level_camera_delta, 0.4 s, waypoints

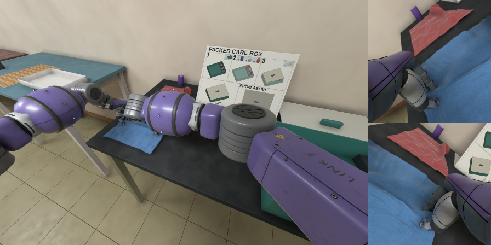R -107 428 419, 0 100 0, 41 0 91, 15, tips 15 19 124, 21 48 125, 4 51 125, -12 48 122. L -276 428 494, 0 100 -1, -40 -1 -91, 16, tips 14 -19 124, 21 -48 125, 4 -52 125, -12 -46 122. Base. Head 0 42. Camera 443, 0 67 74, 100 0 0

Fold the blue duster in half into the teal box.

R502503502500500500486t501515498i500497499m500497499r500500500 L500504501500500500485t501487499i499505498m500503500r500500500 E500499
